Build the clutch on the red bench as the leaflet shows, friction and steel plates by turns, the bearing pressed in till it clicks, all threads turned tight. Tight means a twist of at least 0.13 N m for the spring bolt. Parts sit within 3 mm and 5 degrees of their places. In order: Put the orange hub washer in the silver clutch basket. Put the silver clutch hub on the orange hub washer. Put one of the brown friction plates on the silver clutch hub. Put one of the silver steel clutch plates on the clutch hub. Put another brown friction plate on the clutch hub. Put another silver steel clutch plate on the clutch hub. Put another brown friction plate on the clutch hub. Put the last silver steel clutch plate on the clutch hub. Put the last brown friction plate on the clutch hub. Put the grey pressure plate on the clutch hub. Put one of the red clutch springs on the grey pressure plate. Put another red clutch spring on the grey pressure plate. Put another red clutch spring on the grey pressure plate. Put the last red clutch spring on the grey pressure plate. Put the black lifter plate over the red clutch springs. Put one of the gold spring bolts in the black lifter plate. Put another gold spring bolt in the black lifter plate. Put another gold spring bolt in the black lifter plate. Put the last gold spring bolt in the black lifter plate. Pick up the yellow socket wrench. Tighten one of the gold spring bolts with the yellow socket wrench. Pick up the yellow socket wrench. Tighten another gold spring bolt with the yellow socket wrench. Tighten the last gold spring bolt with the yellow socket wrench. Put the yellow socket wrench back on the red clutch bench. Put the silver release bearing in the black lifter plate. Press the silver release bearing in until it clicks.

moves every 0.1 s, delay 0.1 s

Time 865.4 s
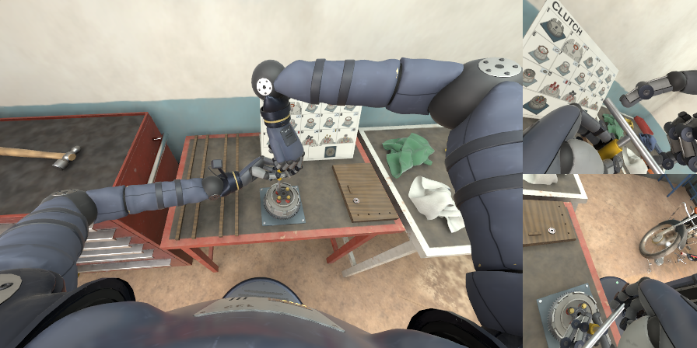C555 R512605334489598513564517425047t514504624i515589624m506544574r490541566l478539560e564542315 L517618335596500473473500404002t516461624i521444626m504443626r491470582l479461559e396595293

R498505508489536494500e489514502 Lt500501501
R509502507496545498500e516509499 Lt500502501
R513501504499546500500e530505497 L504500499501500500500
R512500501500546501500e539502495 L502499499
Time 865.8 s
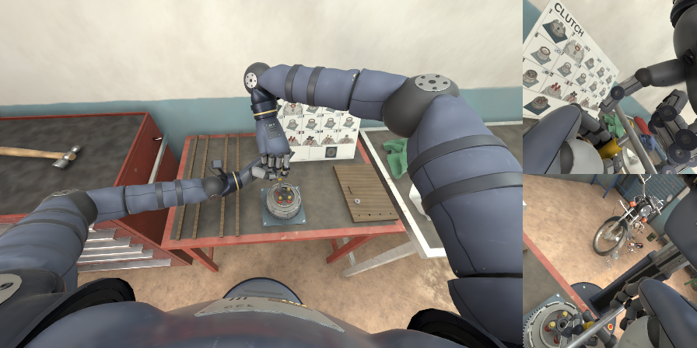C555 R512607336500600500518500402047t514504624i515589624m506544574r490541566l478539560e567546314 L517618335596500473473500404004t515462625i521443626m504443626r491470582l479461559e397595292

R509500500500546500500e545502491
R505500500500546500500e544500489 Lr501499500
R502499500500546500500e543499486
R502499499500546501500 Li500501499
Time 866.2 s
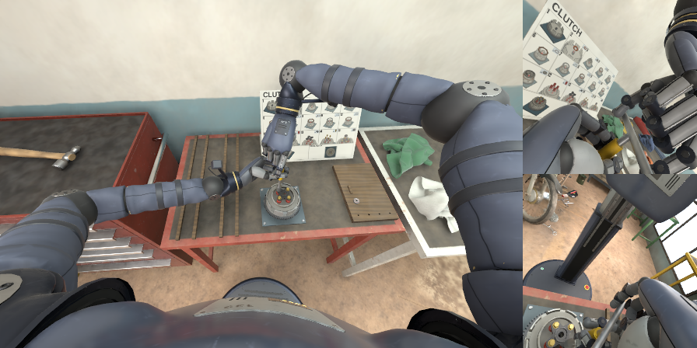C555 R515608336500600500452500412047t513504624i515589624m506544574r490541566l478539560e585547310 L517618335596500473473500404004t516462625i521443626m504443626r491469582l479461559e397595292

R501499499500546501500t501500499e540493482 Li499502498
R501500500500546500500 Lr499501500
R500500500501546500500t501500499
R500500500501546500500e527477480 Li500501500
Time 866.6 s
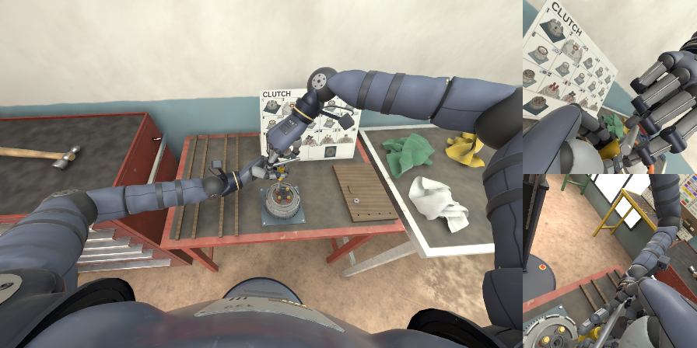C555 R515607336501600499405500470047t512505623i515590624m506544574r490541566l478539560e600543303 L517618335596500473473500404004t516462625i520443624m504443626r491470582l479461559e397595292

R500499500501543501500 Li501501501
R500499499501527501500t502500500
R500499499500510501500 Li501502501
R500499501500502500500t503500501i499498500 Li501501501
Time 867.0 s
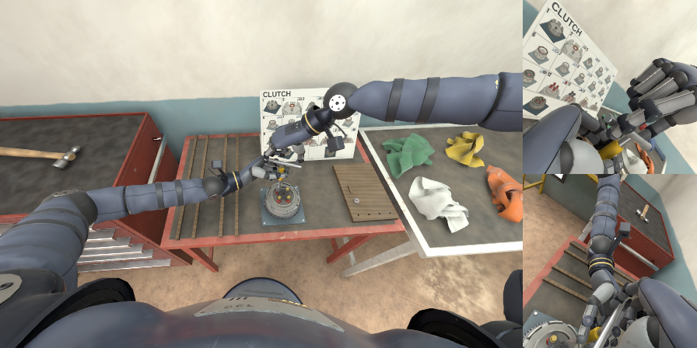C555 R515607336499600500401499510047t512504622i516590624m506544574r490541566l478539560e604535298 L517618335596500473473500404004t516462625i521443626m504443626r491470582l479461559e397595293

hold
Rt504500500 Li499501499
Rt502500500i498499499 L500500499i498496500
Lt500499499i498492500
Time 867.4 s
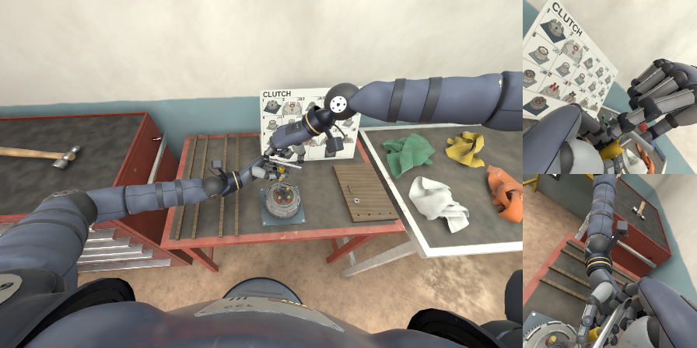C555 R515607336500600499401500510047t514504623i516589624m506544574r490541566l478539560e604535298 L517618335596500473473500404005t516463625i521443626m504443626r491470582l479461559e397595292

R500500500500507500500t500501500e498487498 Li498493500
R499500500500520500500 Li500502499
R499500500500529499500t500501500e482449494 Li501506499
R500499499500526500500t500501500 Lt500500501
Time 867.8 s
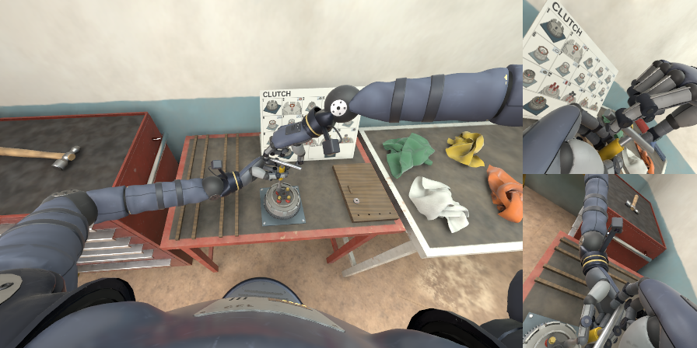C555 R515607336500600499404500528047t512504623i515589623m506544574r490541566l478539560e600523297 L517618335596500473473500404006t516462624i520439626m504443626r491470582l479461559e396595292

R500499499500517500500
R500499500500512500500i499500500e472465496 Li500501500
R500499501500510500500i499500501 Li500502500
R501499501500509500500e467468495
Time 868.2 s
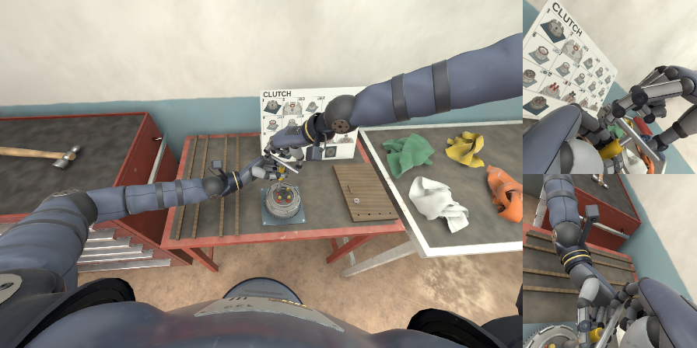C555 R515607336500600500414500551047t510505623i515589624m506544574r490541566l478539560e589508295 L517618335596500473473500404004t516462625i521442626m504443626r491470582l479461559e397595292

R501499500500509500500e475478496 Li500501500
R501500500500509500500e488489498
R500500500500509500500t502501501e506504501 Li500501499
R501499501500510500500i499498500 Li500502498
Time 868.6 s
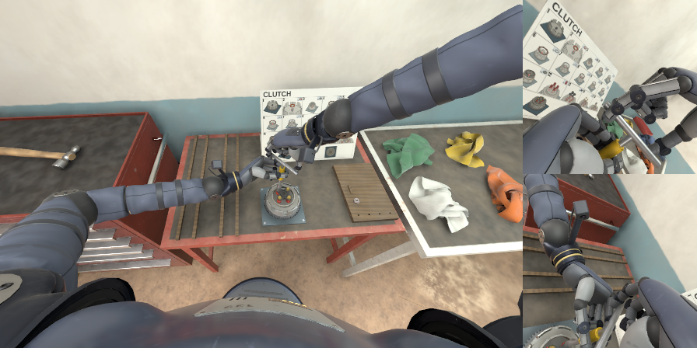C555 R515608336500600500420500560047t510505623i515590624m506544574r490541566l478539560e584503295 L517618335596500473473500404004t516462625i521443626m504443626r491470582l479461559e397595293

R501500501500510500500 Li501501498
R501500501500511500500 Li501501499
R500500500500522500500
R499500500500536500500 Li499501501
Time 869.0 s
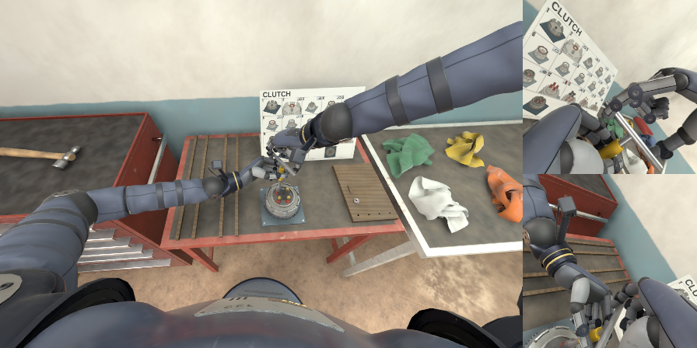C555 R515607336500600499431500572047t509505623i515590624m506544574r490541566l478539560e592511296 L517618335596500473473500404004t516462625i522443624m504443626r491470582l479461559e397595292

R500500501500545500500i499498499e500526515 Li498504501
R501500501500546500500 Li498505500
R500500500500532500500
R499499500501514499500i499499500 Lt500500499i500503499
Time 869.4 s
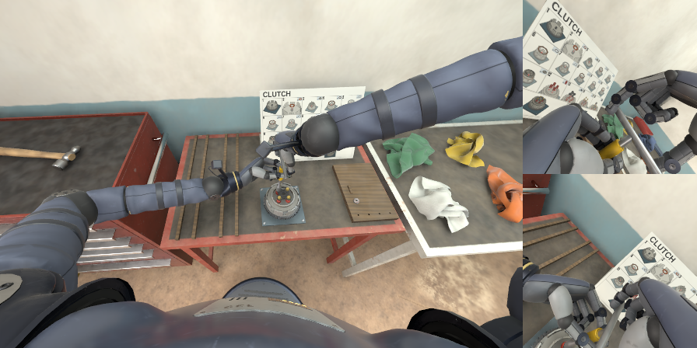C555 R515607336499600499484501599047t509504623i515589624m506544574r490541566l478539560e588518302 L517618335596500473473500404004t516462625i520445626m504443626r491470582l479461559e396595292

R501499500t503502500 Lt500499498i501501499
Li502497500
R502500500500502500500 Lt499499498i503493500
R500500500500513500500i498499500 Lt499499500
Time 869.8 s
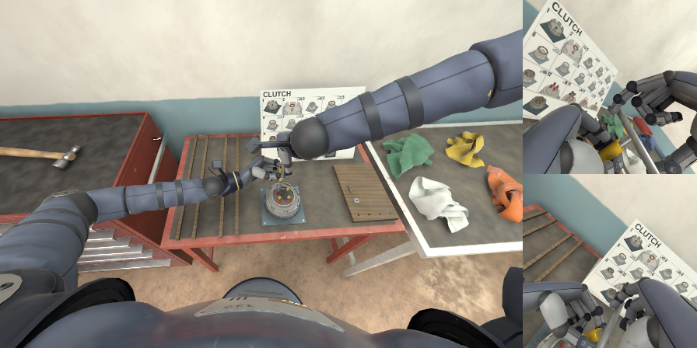C555 R515607336500600500490500599046t509505623i516589624m506544574r490541566l478539560e587518302 L517618335596500473473500404004t516462623i521443626m504443626r491470582l479461559e397595292

R499500500500527500500e476499509 Lt499499501i500499500
R499500500500524500500 Lt499498502i498503500
Ri498499500 Lt499498502i498504500
R501500499500503500500
